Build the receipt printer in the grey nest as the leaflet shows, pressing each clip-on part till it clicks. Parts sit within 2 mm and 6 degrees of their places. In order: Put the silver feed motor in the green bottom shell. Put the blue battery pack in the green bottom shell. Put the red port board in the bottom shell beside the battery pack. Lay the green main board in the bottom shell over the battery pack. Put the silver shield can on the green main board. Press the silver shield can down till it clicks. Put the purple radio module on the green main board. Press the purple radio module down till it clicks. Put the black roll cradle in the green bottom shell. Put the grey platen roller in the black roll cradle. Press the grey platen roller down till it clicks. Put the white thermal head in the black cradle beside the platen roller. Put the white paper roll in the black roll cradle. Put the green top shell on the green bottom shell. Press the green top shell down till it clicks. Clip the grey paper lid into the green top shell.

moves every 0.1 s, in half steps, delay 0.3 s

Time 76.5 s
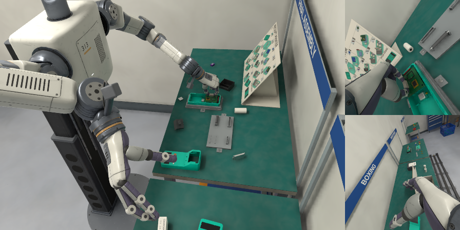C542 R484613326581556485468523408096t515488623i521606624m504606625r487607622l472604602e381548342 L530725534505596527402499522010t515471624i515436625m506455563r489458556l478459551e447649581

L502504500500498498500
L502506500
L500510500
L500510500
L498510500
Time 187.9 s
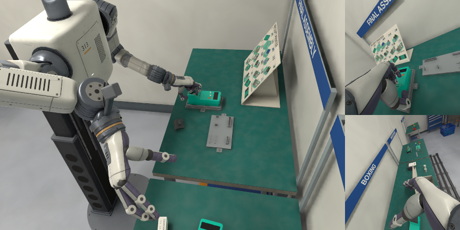C542 R484613326581556485468523408096t515488623i521606624m504606625r487607622l472604602e381548343 L504712514530595499407529476024t516480606i517426608m506457574r490460566l479461560e406669567

L484502478508538500500e532464542
L486504479508536500500
L484504480508536502500
L484506482508536502500
L484506480508536500500
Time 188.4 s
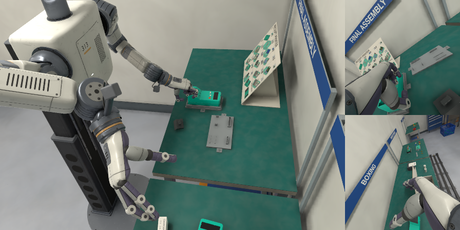C542 R484613326581556485468523408096t515488623i521606624m504606625r487607622l472604602e381548343 L499713508529596497405530511024t516480606i517426608m506457574r490460566l479461560e410660578

L484506480508538500500
L484506480508538500500
L486508480508536500500
L486510480508536502500
L485512482508536502500
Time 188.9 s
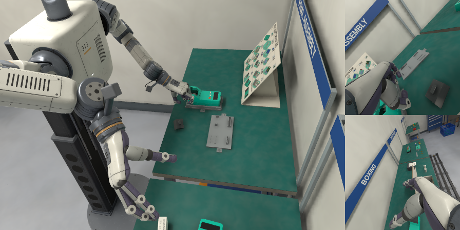C542 R484613326581556485468523408096t515488623i521606624m504606625r487607622l472604602e381548343 L494714502528596495416527548024t516480606i517426608m506457574r490460566l479461560e421650586

L487512483507536504500
L487514483507536504500
L489516483507538506500
L489518485509538506500
L491518486508536508500
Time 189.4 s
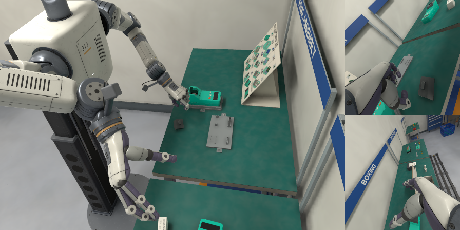C542 R484613326581556485468523408096t515488623i521606624m504606625r487607622l472604602e381548343 L490717497524597494437521575024t516480606i517426608m506457574r490460566l479461560e433644589

L492520488510534510500
L494520490510534512500
L495522493509534514500
L499522494509532516500
L501520494508532518500
